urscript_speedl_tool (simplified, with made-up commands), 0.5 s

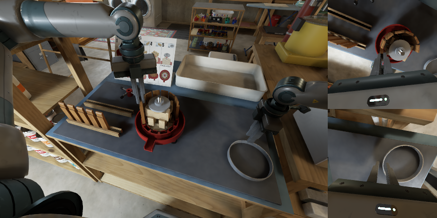R 379 523 332, 0 100 1, -29 1 -96, 24. L -90 356 393, 0 100 0, 98 0 22, 8. Base. Head 17 46. Camera 583, 0 72 69, 100 0 0

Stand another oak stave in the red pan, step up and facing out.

right: speedl(in_tool([0.000, 0.000, 0.000, 0.00, 0.00, 0.00]), a=5)
right: rq_move(208)
left: speedl(in_tool([0.002, 0.000, 0.025, 0.00, 0.00, 0.00]), a=5)
left: rq_move(255)
set_base([0.000, 0.000, 0.000])
set_head([0.00, 0.00])
